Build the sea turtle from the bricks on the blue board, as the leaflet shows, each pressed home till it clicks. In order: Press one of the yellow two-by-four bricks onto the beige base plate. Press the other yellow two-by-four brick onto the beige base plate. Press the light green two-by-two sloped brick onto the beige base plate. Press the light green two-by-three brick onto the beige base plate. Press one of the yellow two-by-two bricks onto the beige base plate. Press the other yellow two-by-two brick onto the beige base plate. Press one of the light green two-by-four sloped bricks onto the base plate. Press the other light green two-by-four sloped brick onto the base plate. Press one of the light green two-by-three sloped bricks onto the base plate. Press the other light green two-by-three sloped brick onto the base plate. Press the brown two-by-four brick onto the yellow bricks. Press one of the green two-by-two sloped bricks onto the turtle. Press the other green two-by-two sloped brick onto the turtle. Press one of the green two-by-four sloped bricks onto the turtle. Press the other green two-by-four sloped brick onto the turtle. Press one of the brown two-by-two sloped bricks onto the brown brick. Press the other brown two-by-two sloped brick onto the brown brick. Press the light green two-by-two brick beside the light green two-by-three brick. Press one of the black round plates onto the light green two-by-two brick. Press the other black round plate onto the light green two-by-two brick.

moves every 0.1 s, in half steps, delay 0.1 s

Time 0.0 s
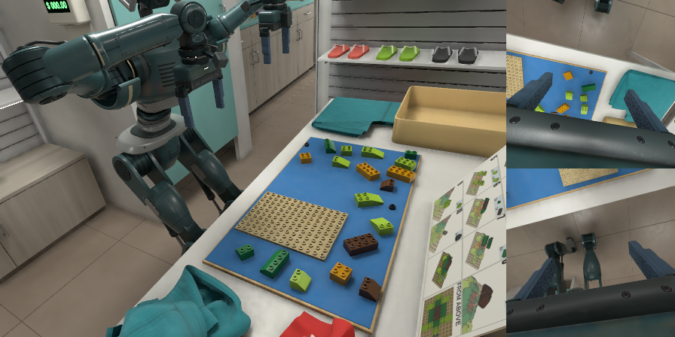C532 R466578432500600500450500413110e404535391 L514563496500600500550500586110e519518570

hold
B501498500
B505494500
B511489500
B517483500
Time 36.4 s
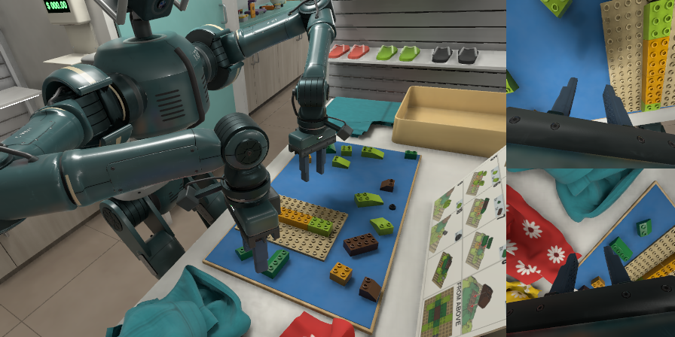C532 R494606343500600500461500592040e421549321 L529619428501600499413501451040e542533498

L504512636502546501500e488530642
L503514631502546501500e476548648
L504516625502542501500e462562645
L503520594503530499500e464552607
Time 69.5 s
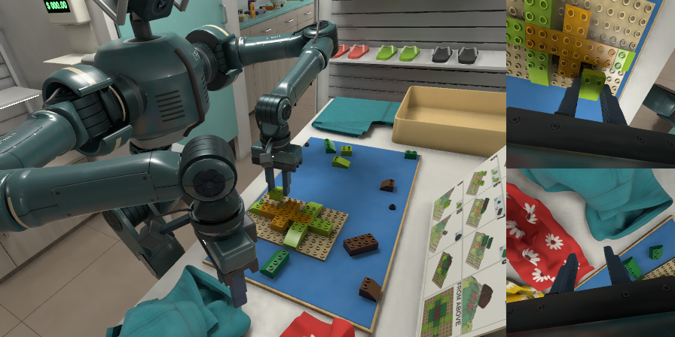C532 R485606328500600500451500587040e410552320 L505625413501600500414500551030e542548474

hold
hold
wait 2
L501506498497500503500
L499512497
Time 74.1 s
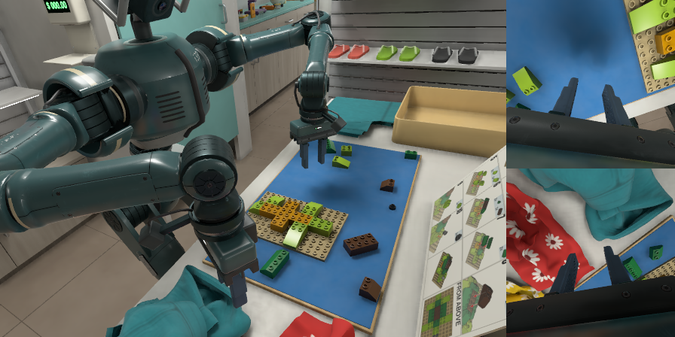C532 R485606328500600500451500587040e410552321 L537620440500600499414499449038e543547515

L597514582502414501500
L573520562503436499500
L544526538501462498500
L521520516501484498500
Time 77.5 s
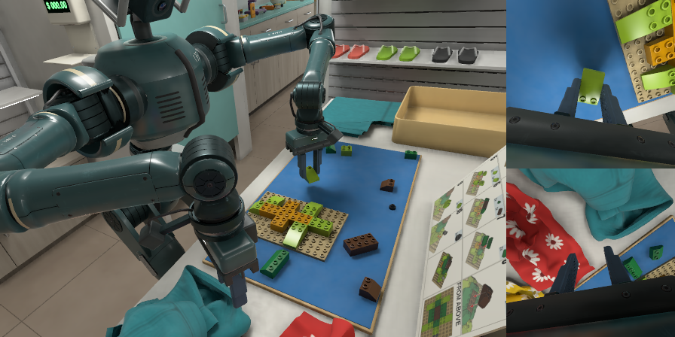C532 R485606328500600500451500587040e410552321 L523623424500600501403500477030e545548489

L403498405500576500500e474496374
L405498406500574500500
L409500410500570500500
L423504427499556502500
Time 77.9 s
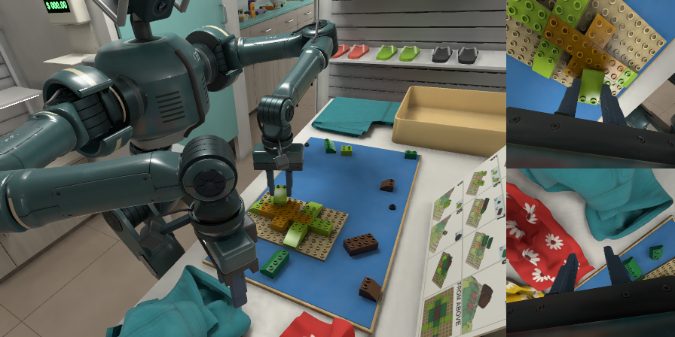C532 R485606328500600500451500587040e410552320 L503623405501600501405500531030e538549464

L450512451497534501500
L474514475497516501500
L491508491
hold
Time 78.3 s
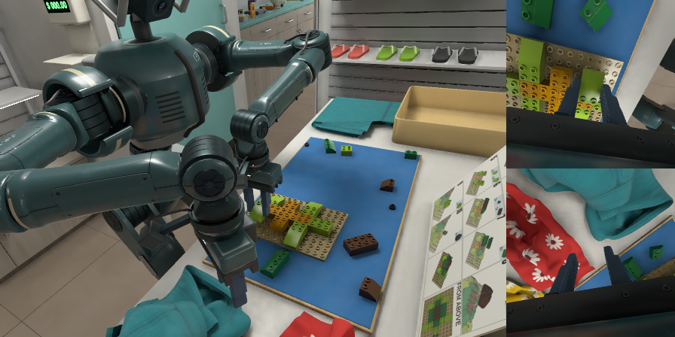C532 R485606328500600500451500587040e410552321 L493625395500600500415500552030e534551455

hold
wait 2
L503504499
L504508500
L504512502
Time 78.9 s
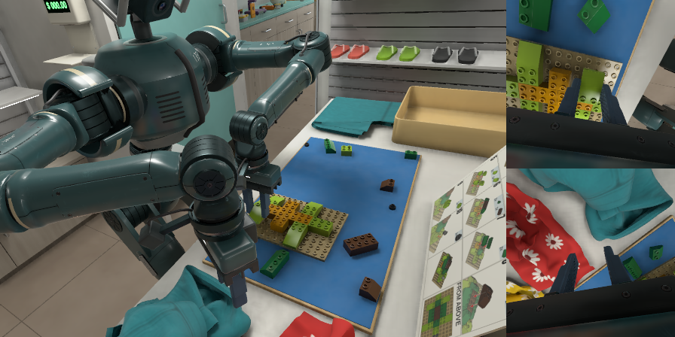C532 R485606328500600500451500587040e410552321 L494626395500600500414500552030e534552456

L504516502
L502516501
L502514501
L500510500
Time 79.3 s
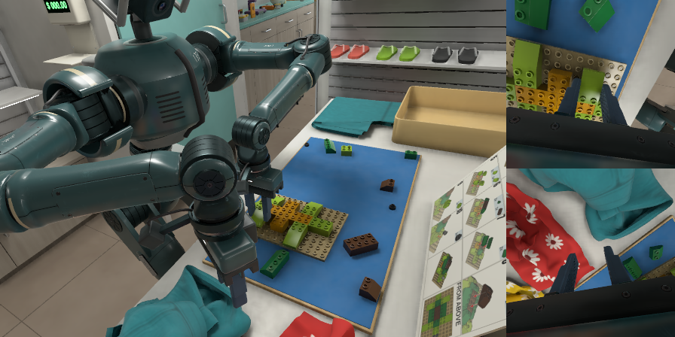C532 R485606328500600500451500587040e410552321 L494629396500600500414500552030e534553456

L500506500
L500504500
L499508502
L499514502
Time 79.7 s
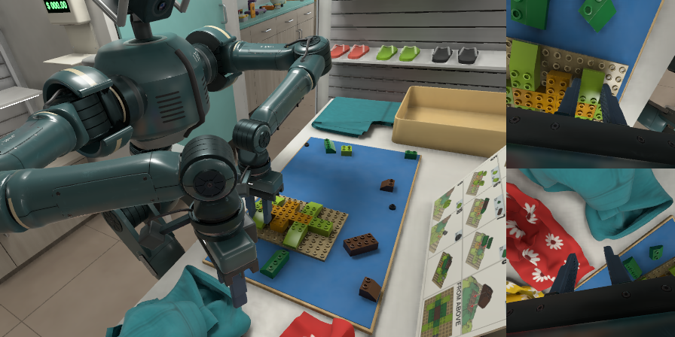C532 R485606328500600500451500587040e410552321 L494630396500600500414500552030e534554456

L500522500
L500528500
L499534502
L499536502
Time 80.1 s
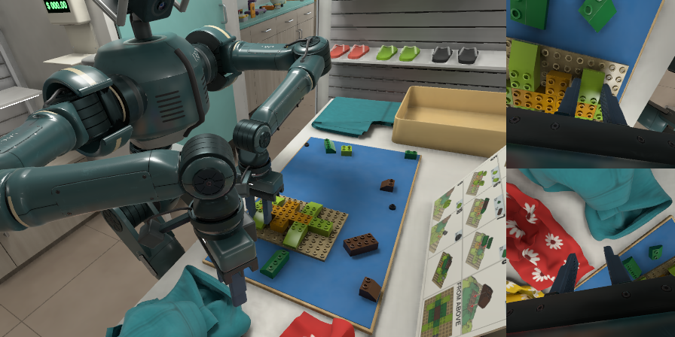C532 R485606328500600500451500587040e410552321 L494630396500600500414500552030e534554456

L499534502
L499520502
L499510502
L499506502
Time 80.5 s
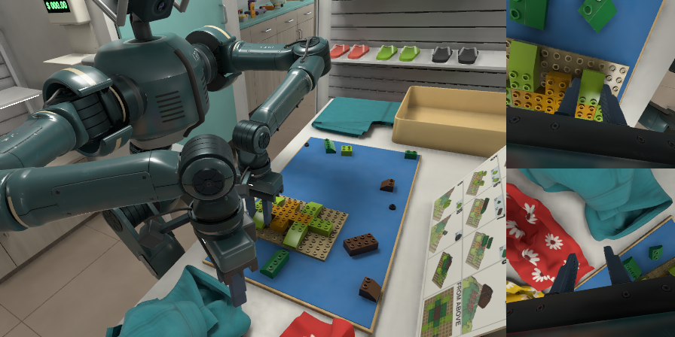C532 R485606328500600500451500587040e410552320 L494631396501600500414501552030e534554456

hold
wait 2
L499502502
L499500502
L499498502
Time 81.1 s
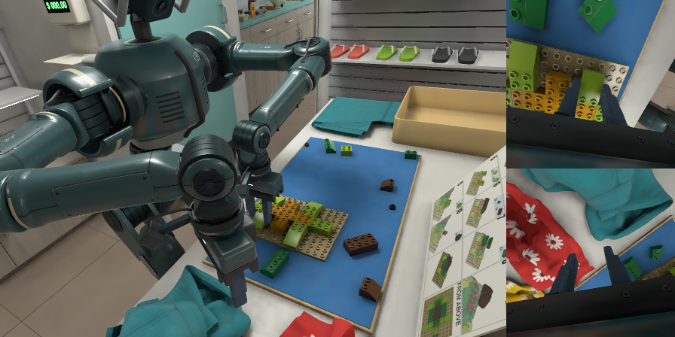C532 R485606328500600500451500587040e410552320 L494631396500600500414500552030e534554456

L500496500
hold
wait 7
L499502502
L499506502
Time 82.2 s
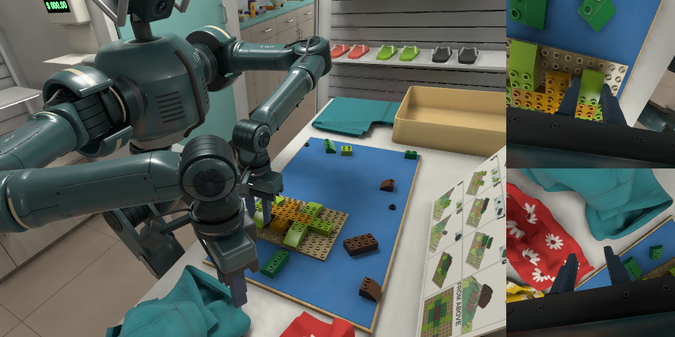C532 R485606328500600500451500587040e410552321 L494630396500600500414500552030e534554456

L500508500
L500514500
L500520500
L500526500
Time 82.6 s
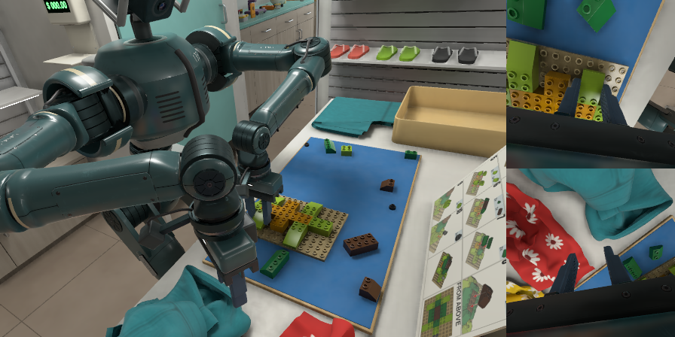C532 R485606328500600500451500587040e410552321 L494631396500600500414500552030e534555455

L500530500
L500528500
L502526501
L500516500
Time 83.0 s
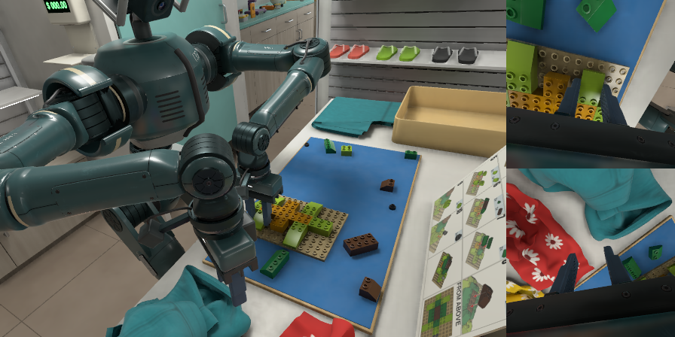C532 R485606328500600500451500587040e410552321 L494632396501600500414501552030e534555455

L500504500
L500502500
hold
hold
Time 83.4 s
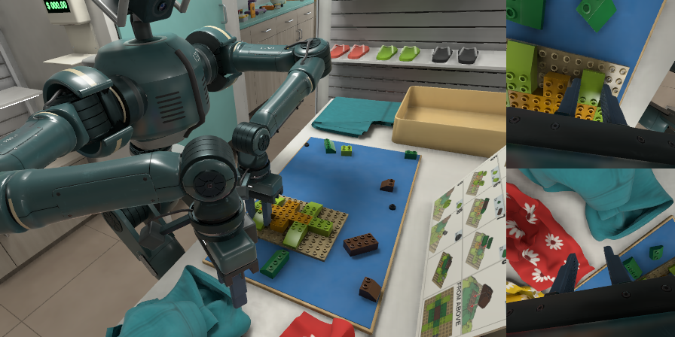C532 R485606328500600500451500587040e410552320 L494632396501600500414501552030e534555455

hold
L500502500500500500510
L500502500500500500509
hold
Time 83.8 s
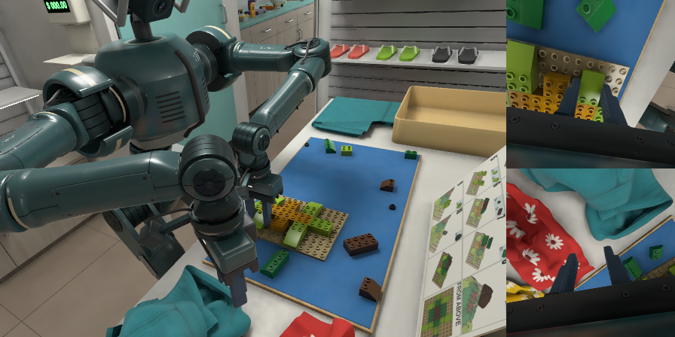C532 R485606328500600500451500587040e410552320 L494632396501600500414501552040e534555455

hold
L500496500
L500482500
R503500503 L504462502
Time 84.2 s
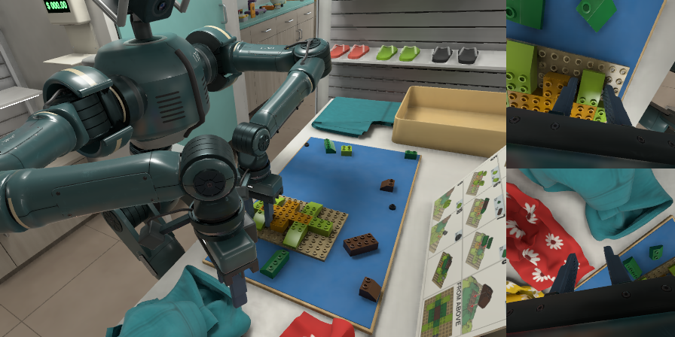C532 R485606328500600500451500587040e410552321 L494631396500600500414500552039e534554456

R517504512 L519438511
R535508525500502500500 L540424523500498500500
R566514548500506500500 L574448541
R593520567500512500500 L599482557500496500500
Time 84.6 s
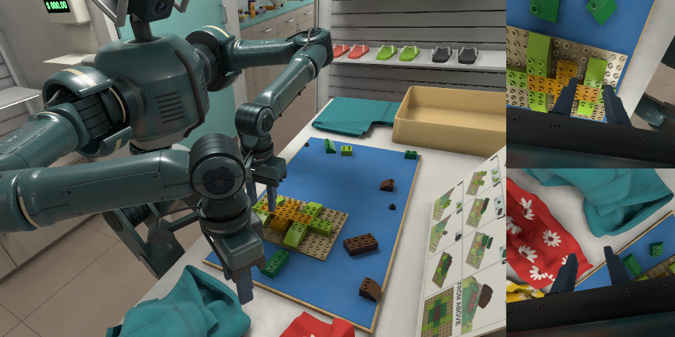C532 R490607331500600500452500587040e418552321 L500618399501600500414501551039e538547465

R609524579500512500500 L613502565502496501500e535494597
R612524582500512500500 L616504564500496500500
R611524584500514500500 L616504564501496498500
R612524582498514499500 L615506566501496498500
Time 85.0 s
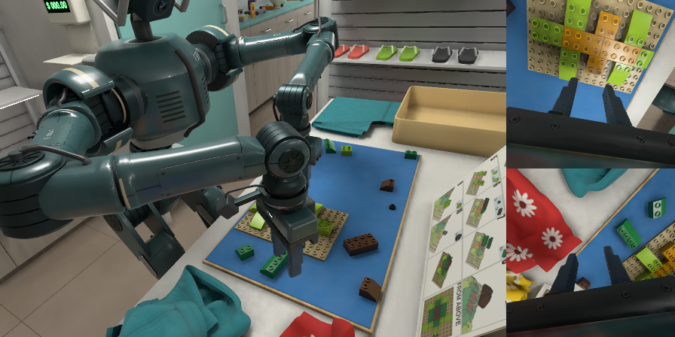C532 R512612348499600500459499591040e443553328 L523618412500600499413501549039e544547485

R614524583498514499500 L615506566502496501500
R612526582501512498500e612512582 L613506565500496500500
R606534580501512498500e601518591 L613504565500496500500
R595542570499512497500e587524593 L614504563501496498500
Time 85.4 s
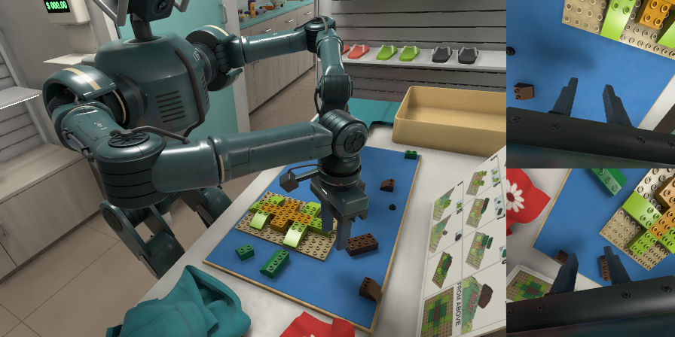C532 R536617365499600500468499595040e467556345 L547619426500600500411500546039e545549501

R563546544499508497500 L616504564501496498500
R531542519501504498500 L614504563500496500500
R508528502500502500500 L613504565500494500500
L613504565
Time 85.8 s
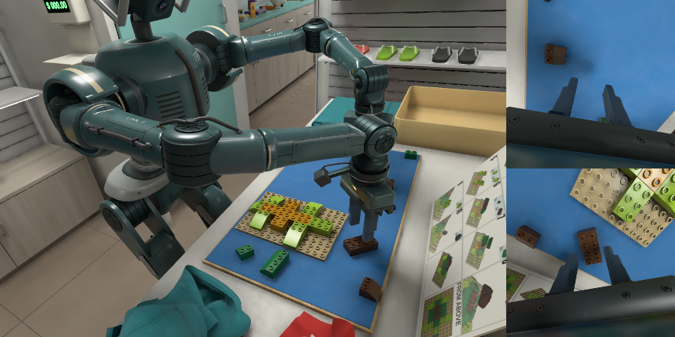C532 R547626374500600500473500596040e475561355 L571620439500600500410500543039e545552509

L615504566501496498500
L612504563501496498500e501504487
L608508558
L599508552501498498500
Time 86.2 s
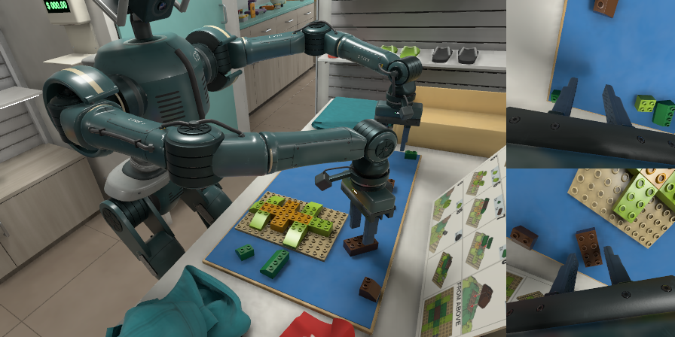C532 R547626374500600500474500596040e475561354 L595621453500600500409500540039e545554507

L570518539500498500500
L541522521
R500500500 L516516508
hold
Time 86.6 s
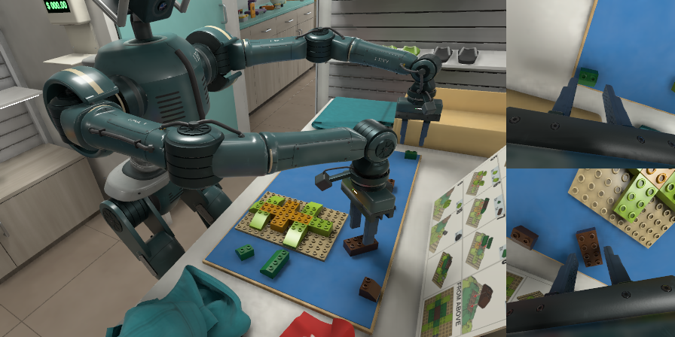C532 R547626374500600500474500596040e475561354 L608625460499600500408499540039e546558501

hold
hold
hold
hold
R502510501501500498500
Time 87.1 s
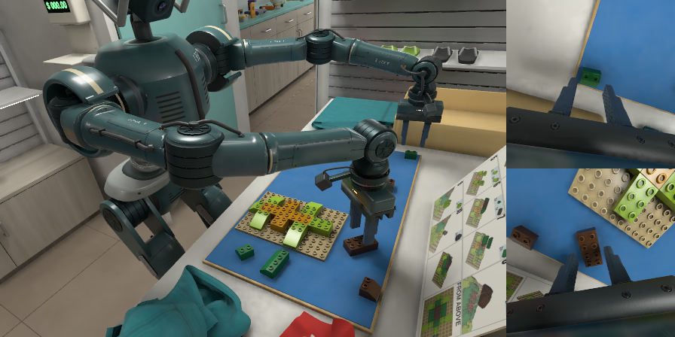C532 R547626374500600500474500596040e475561355 L608625460500600500408500540039e546558501

R502520501
R501528498
R501528498
R500524500
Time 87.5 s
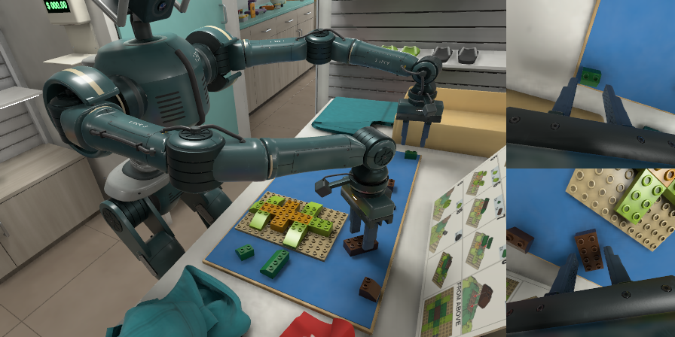C532 R547631374500600500474500596040e475563355 L608625460500600500408500540039e546558501

R500518500
hold
hold
hold
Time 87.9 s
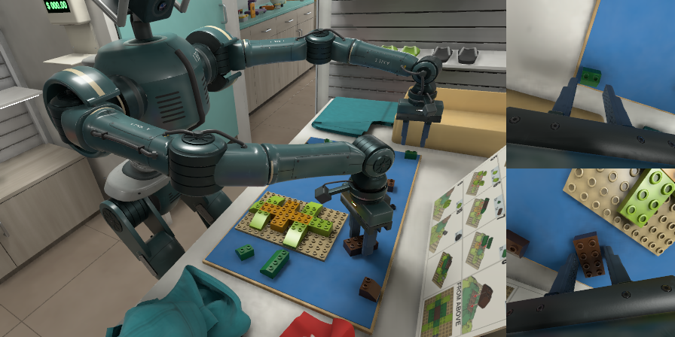C532 R547634374500600500474500596040e475565355 L608625460500600500408500540039e546558501

R500500500500500500460
hold
hold
hold
hold
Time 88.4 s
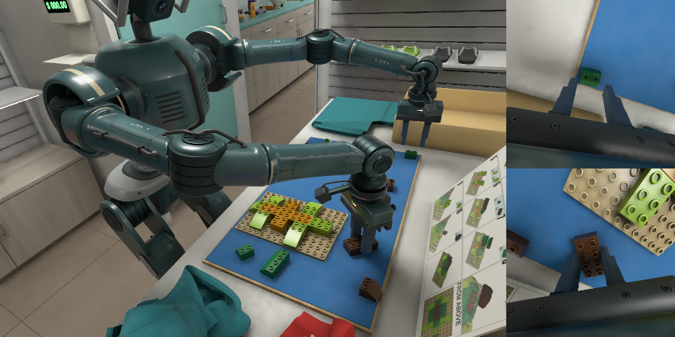C532 R547634374500600500474500596030e475565355 L608625460500600500408500540039e546558501

hold
R499490502500502500500
R497470503
R475452515500516500500
R443446538500538500500
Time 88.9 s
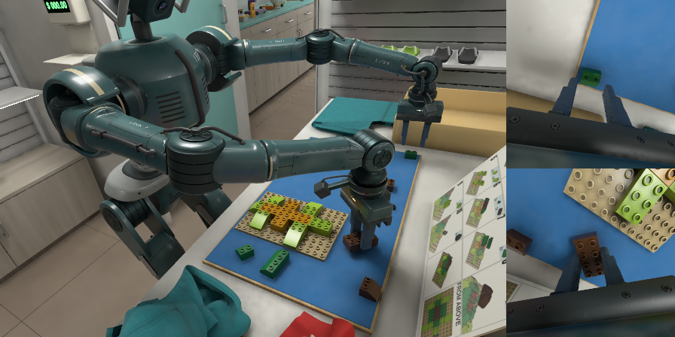C532 R545628375500600500478500598030e474561353 L608625460500600500408500540039e546558501

R412454558500558500500
R392474572501568503500
R383492576503572503500
R386498575501570503500
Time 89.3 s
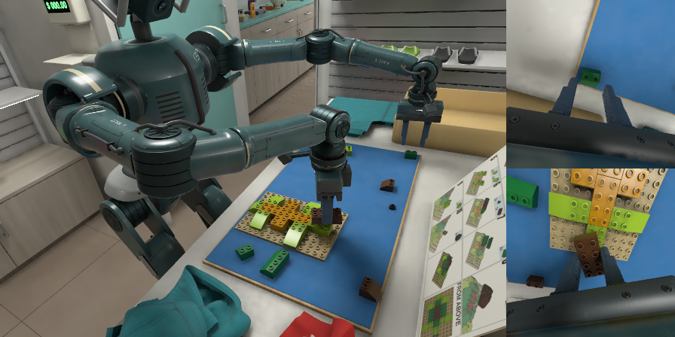C532 R525622389501600500523499597030e465556343 L608625460500600500408500540039e546558501

R405504564501558503500e482488483
R433512544501538503500
R465514524501520503500
R487510509
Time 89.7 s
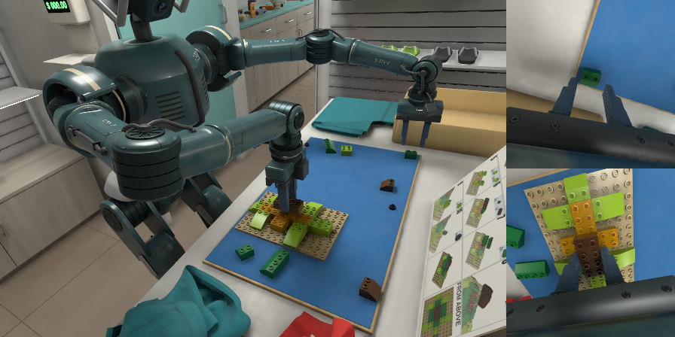C532 R510623398500600501551500586030e463555340 L608625460500600500408500540039e546558501

hold
R500500500
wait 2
R500504500499500497500
R498508499
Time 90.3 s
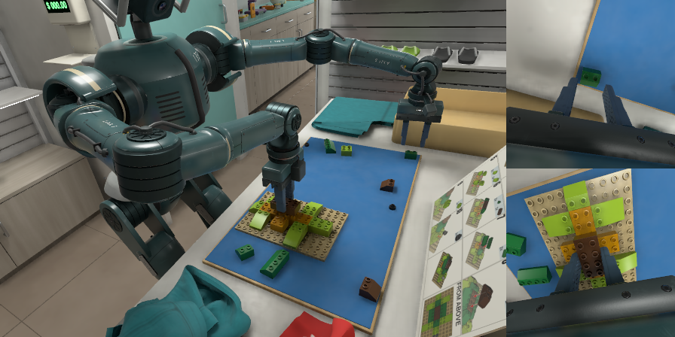C532 R509624399500600501551499586030e463555340 L608625460500600500408500540039e546558501

R498510499
R500510500501498498500
R500510500
R500510500500500500500
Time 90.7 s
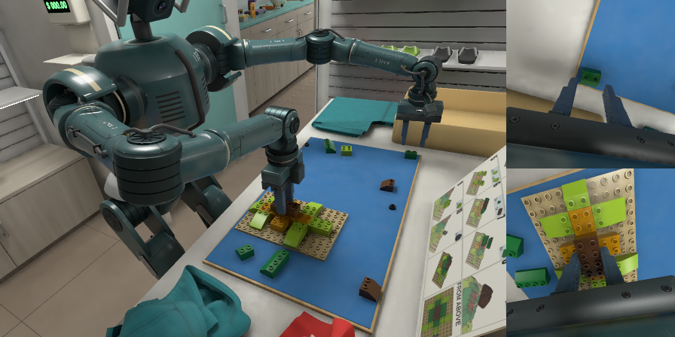C532 R509626399501600501551499586030e462556340 L608625460500600500408500540039e546558501

R500514500
R500520500
R500528500
R500532500
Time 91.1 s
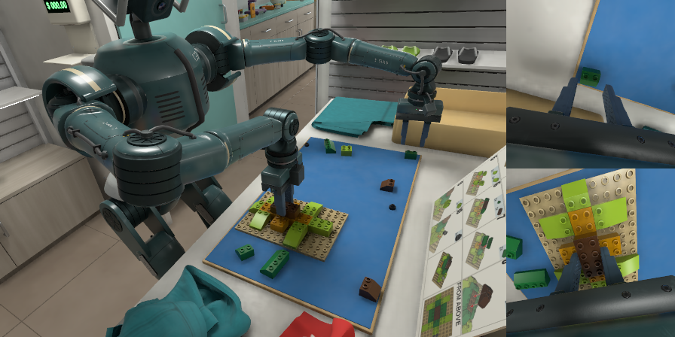C532 R509627399501600501551499586030e462557340 L608625460500600500408500540039e546558501

R500528500
R500526500
R500516500
R500504500
R500502500
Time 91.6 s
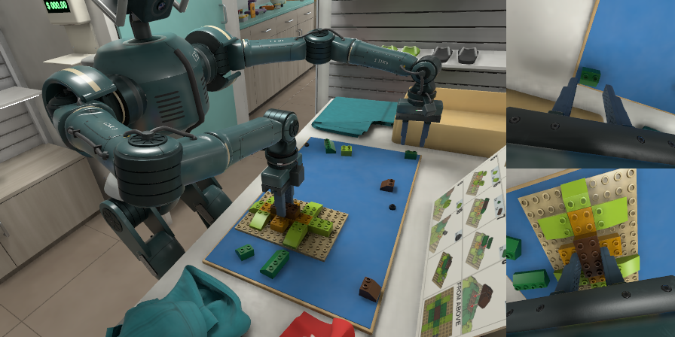C532 R509627399501600500551499586030e463557340 L608625460500600500408500540039e546558501

hold
hold
hold
R500502500502500501510
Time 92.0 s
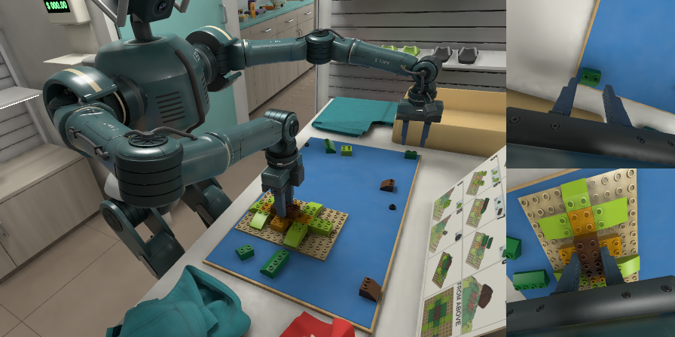C532 R509627399501600500551499586030e463557340 L608625460500600500408500540039e546558501

hold
hold
R500500500500500500500
R500496500
R500482500
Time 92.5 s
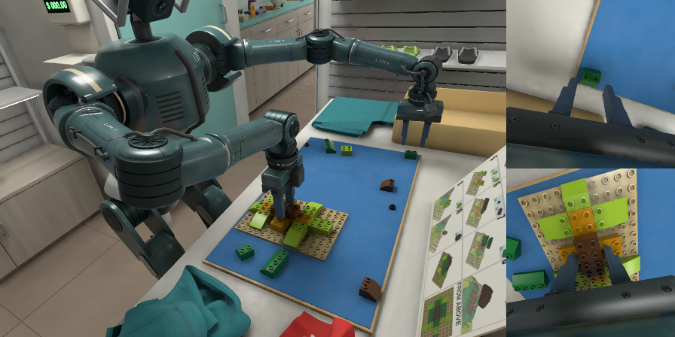C532 R509627399501600501551499586040e462557340 L608625460500600500408500540039e546558501

R496462498499502497500
R480444482499516497500
R459438459500530500500
R433468430502544501500
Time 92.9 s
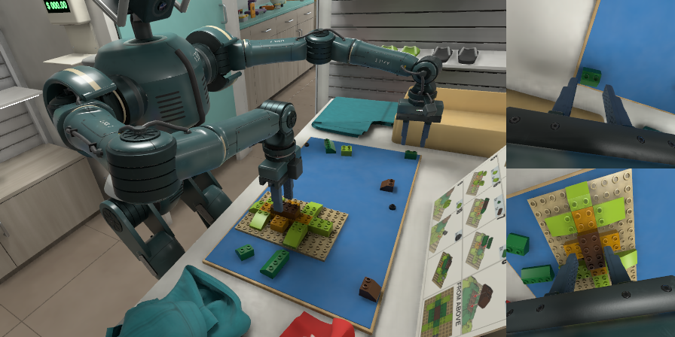C532 R506619396502600500557499582040e457552336 L608625460500600500408500540039e546558501

R417504413502550501500
R413532412501550503500e388510442
R423542423499546502500
R450544451499534502500
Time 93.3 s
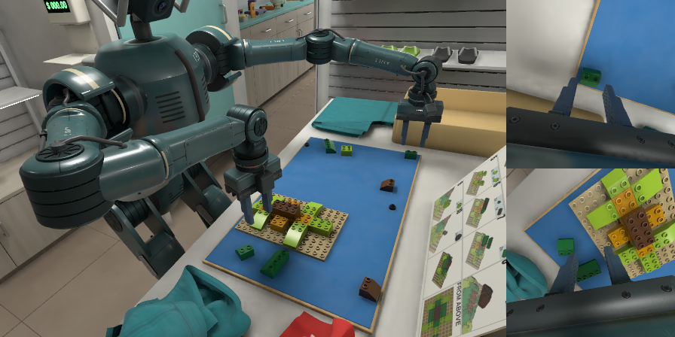C532 R490620379502600501582498558040e435553324 L608625460500600500408500540039e546558501

R478542477499520502500
R494526493
hold
R500500500
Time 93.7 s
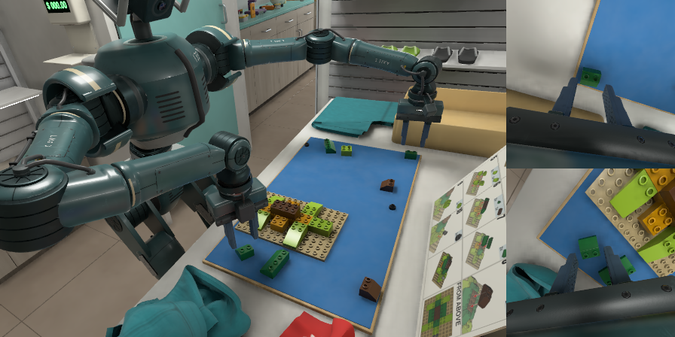C532 R485626374501600500588499547040e431556323 L608625460500600500408500540039e546558501

hold
R500502500
R500510500
R497518501502498501500
R499524502
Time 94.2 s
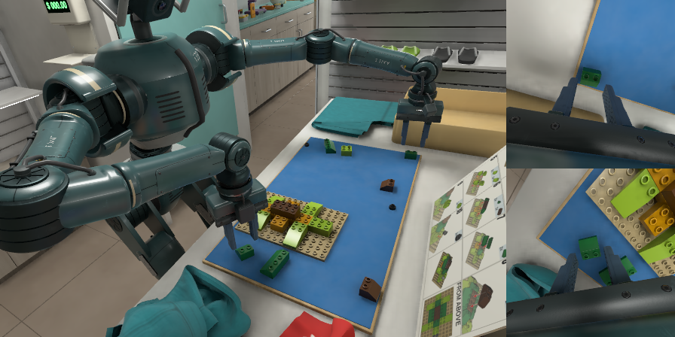C532 R485628374501600500588499547040e431557323 L608625460500600500408500540039e546558501

R500528500
R500524500
R500516500
R500508500
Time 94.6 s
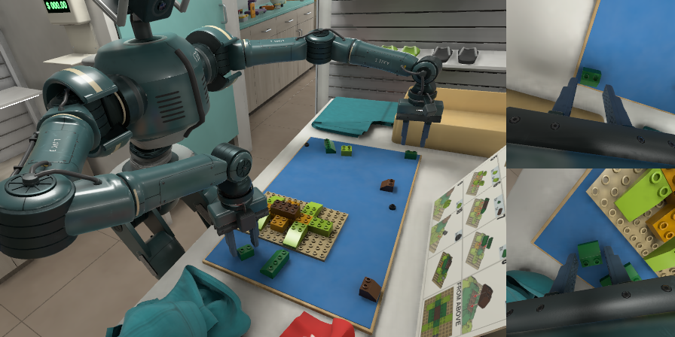C532 R485633374500600501588499548040e432559323 L608625460500600500408500540039e546558501

hold
R500500500
hold
R500500500500500500460
hold
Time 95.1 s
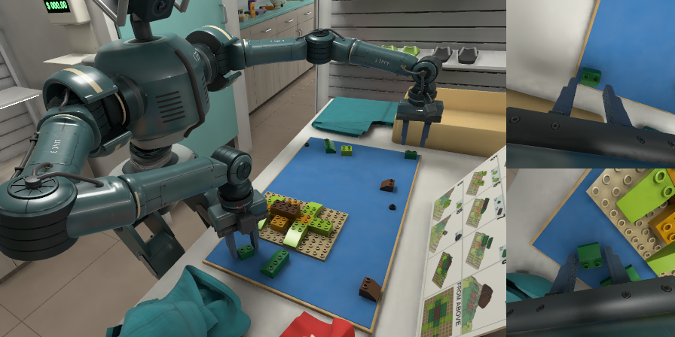C532 R485633375500600501588499548037e432560323 L608625460500600500408500540039e546558501

hold
hold
R500498500
R501486503
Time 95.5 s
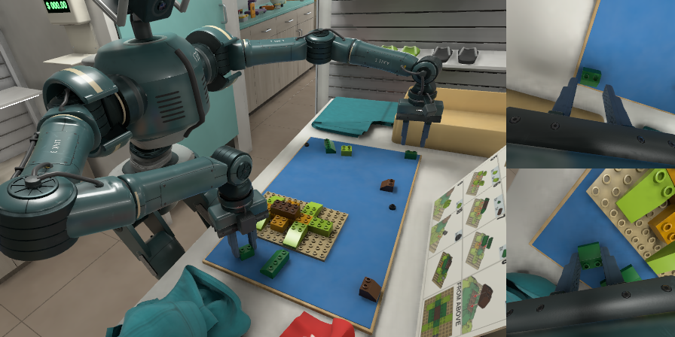C532 R485633375500600501588499548030e432560323 L608625460500600500408500540039e546558501

R503472508500498500500
R513456530499484502500
R525448556499468502500e557472520
R537452583500456500500e586470537
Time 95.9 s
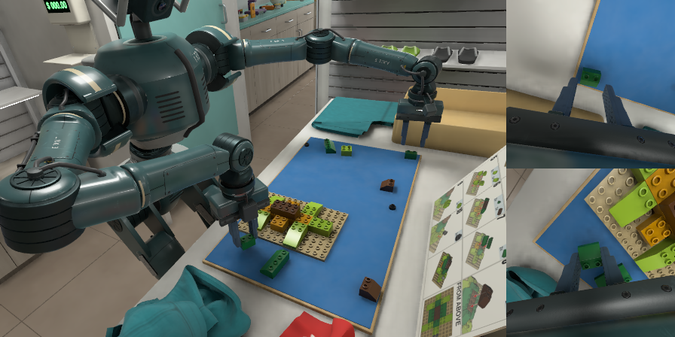C532 R488625380500600501582500557030e438556325 L608625460500600500408500540039e546558501

R543466597500450500500
R543478597500450500500
R539486588500454500500
R528498564500470500500
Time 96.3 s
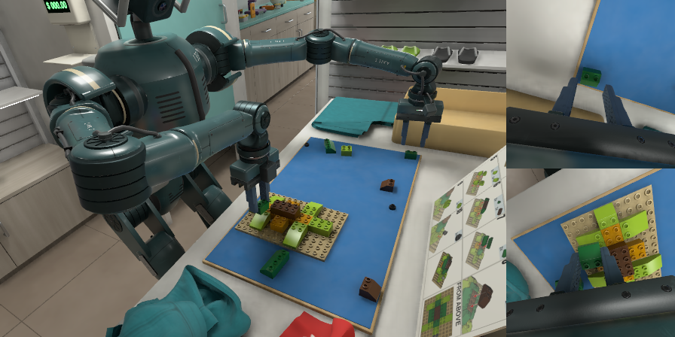C532 R496620400500600500557500582030e457553336 L608625460500600500408500540039e546558501

R517508539500484500500
R508508517
hold
hold
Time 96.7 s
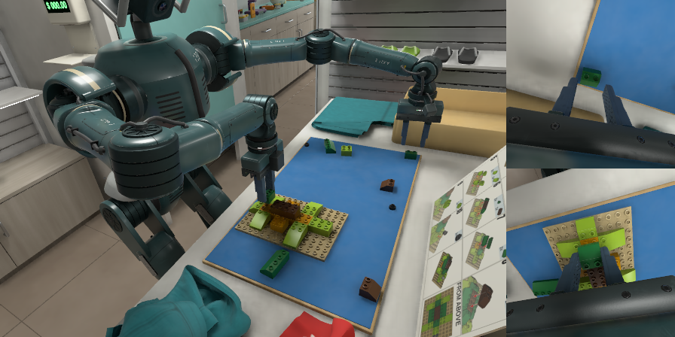C532 R498621405500600500551500586030e462553340 L608625460500600500408500540039e546558501

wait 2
R501506498503498499500
R501512498
R501516498503500499500
R501516498
